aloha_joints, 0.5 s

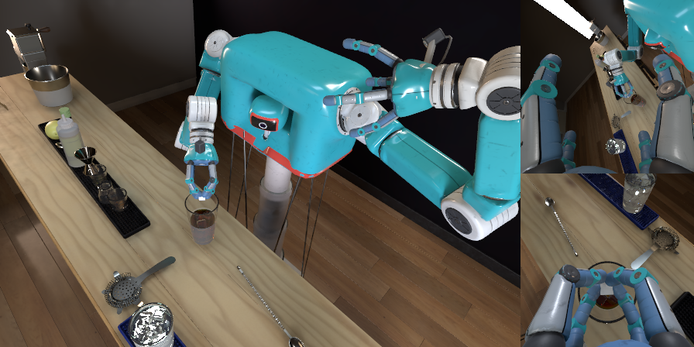R joints 39 -6 -34 116 19 -99 146, 403 83 1225, 45 55 -70, 24 -83 -50, 12, tips 0 -10 119, 5 0 117, 0 16 122, -18 0 122. L joints 39 80 28 103 -31 94 -115, 269 334 1573, 11 -91 -40, -99 -7 -10, 126, tips 0 73 123, 73 0 123, 0 -73 123, -73 0 123. Torso joints 670. Camera 751 577 1821, -57 -50 -65, -71 70 8
[0.675, 1.403, 0.492, 1.792, -0.547, 1.648, -2.005, 1.00, 0.000, 0.073, 0.123, 0.073, 0.000, 0.123, 0.000, -0.073, 0.123, -0.073, 0.000, 0.123, 0.679, -0.106, -0.599, 2.021, 0.332, -1.736, 2.550, 0.10, 0.000, -0.010, 0.119, 0.005, 0.000, 0.117, 0.000, 0.016, 0.122, -0.018, 0.000, 0.122, 0.670]

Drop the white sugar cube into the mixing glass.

[0.675, 1.403, 0.492, 1.792, -0.547, 1.648, -2.005, 1.00, 0.000, 0.073, 0.123, 0.073, 0.000, 0.123, 0.000, -0.073, 0.123, -0.073, 0.000, 0.123, 0.677, -0.104, -0.601, 2.023, 0.331, -1.733, 2.549, 0.09, 0.000, -0.013, 0.121, 0.009, 0.000, 0.119, 0.000, 0.008, 0.118, -0.009, 0.000, 0.118, 0.670]
